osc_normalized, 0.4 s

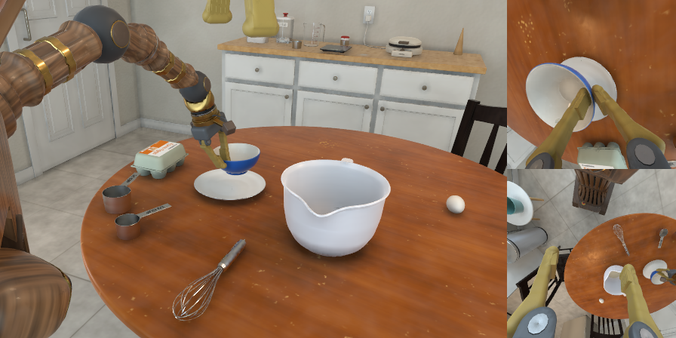R 359 66 517, 0 0 -100, 0 100 0, 100. L 536 625 118, 32 1 -95, -78 -57 -27, 4. Camera 206 -337 553, 36 84 -41, 92 -39 3

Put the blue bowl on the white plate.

[0.000, 0.000, 0.000, 0.000, 0.000, 0.000, -1.00, -0.012, 0.029, -0.052, 0.000, 0.004, -0.003, 0.99]
